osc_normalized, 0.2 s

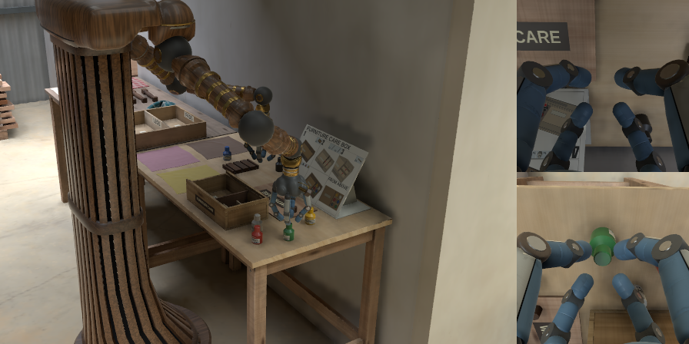R 449 -438 946, 0 0 -100, -71 71 0, 42, tips 0 -31 178, 30 0 179, 0 30 179, -30 0 179. L 643 49 990, -1 0 -100, -71 71 1, 44, tips 0 32 179, 32 0 178, 0 -32 179, -32 0 178. Base. Camera -843 -2199 2045, 50 77 -39, 84 -54 1

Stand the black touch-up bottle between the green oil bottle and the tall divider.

[0.004, 0.001, -0.030, 0.000, 0.000, 0.000, 0.57, 0.000, 0.000, 0.000, 0.000, 0.000, 0.000, 0.000, 0.000, 0.000, 0.000, 0.000, 0.000, 0.203, 0.127, -0.018, 0.000, 0.000, 0.000, 0.54, 0.000, 0.000, 0.000, 0.000, 0.000, 0.000, 0.000, 0.000, 0.000, 0.000, 0.000, 0.000, 0.000, 0.000, 0.000]
